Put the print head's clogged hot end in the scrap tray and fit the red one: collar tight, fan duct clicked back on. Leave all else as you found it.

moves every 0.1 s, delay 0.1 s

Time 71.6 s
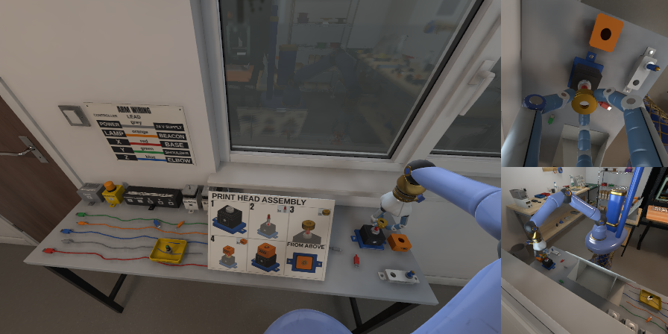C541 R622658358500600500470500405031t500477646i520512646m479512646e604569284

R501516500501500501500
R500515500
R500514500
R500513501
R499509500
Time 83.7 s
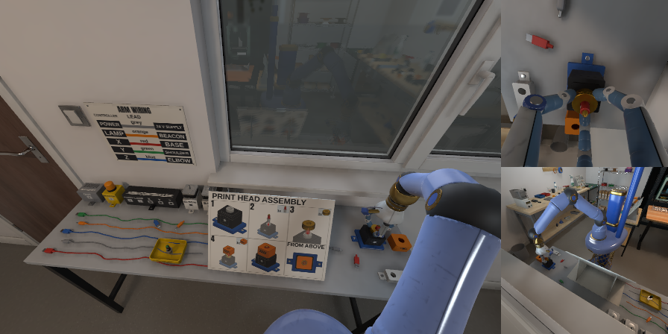C541 R622670358500600500558500582030t500478646i520511645m480512645e585564300

R501499500500559500500e490500507
R501499500500559500500
R501499500500560500500
R501499499500560500500
R501499499500560500500
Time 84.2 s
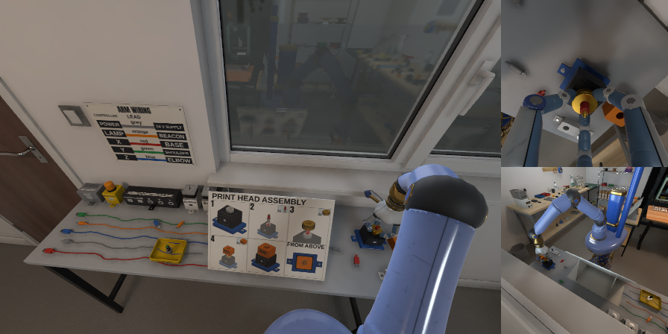C541 R622670358500600500599500486030t500478646i520511645m479512645e578564305

R501499499499560500500
R501499499499560500500
R501499499500559500500
R501499499500559500500
R500499499500560500500
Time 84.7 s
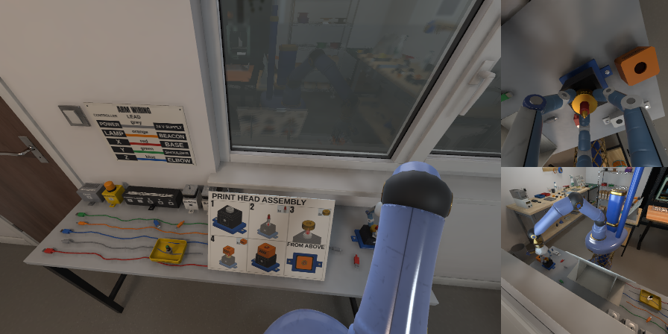C541 R622670358500600500533500406030t500478646i520511645m479512645e571566310

R500499499500560500500
R500499499500560500500
R500499499499546500500m532479476
R500499499499523500500
hold
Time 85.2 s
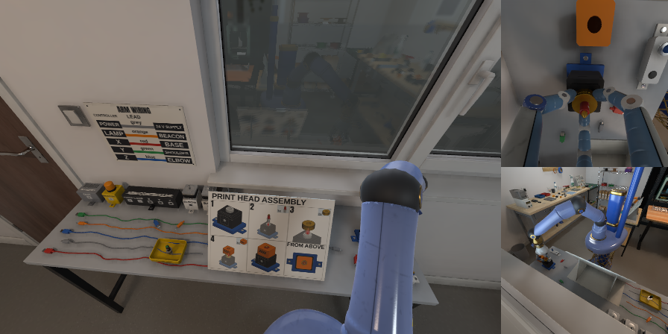C541 R622670358500600500442500419030t500478646i520511645m479512645e564569315

Rt500523488i472484482m527483482
Rt500520491i477486486m524485486
Rt500510496i487492494m513492494
Rt500501500i499500500m501500500
Rt500500499i501500500m500501500
Rt500499500i501501500m500501500
Rt500499499i501501499m499501499
Rt500498500i502501500
Rt500494500i506503500m495503500
Rt500494500i506503501m495503501
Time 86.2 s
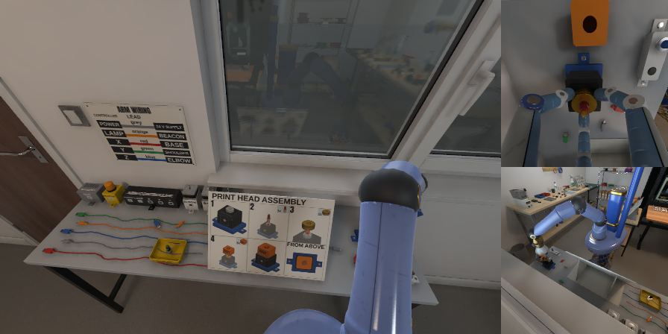C541 R622669358500600500440500420036t500474646i521513645m476513645e564570315

Rm497503501
Rt500498500
R500500500500487500500
R500500500500464500500
R500500500501447500500
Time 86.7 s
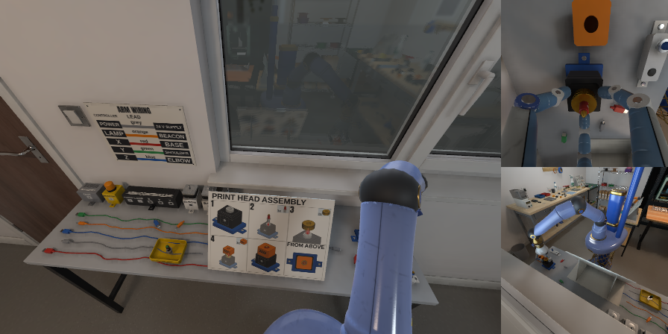C541 R622669358500600500446500416048t500468646i527516646m472516646e564569315

R500499500501441500500
R500499500500440500500
R501499500500440500500
R501500500500441500500
R500499500501441500500
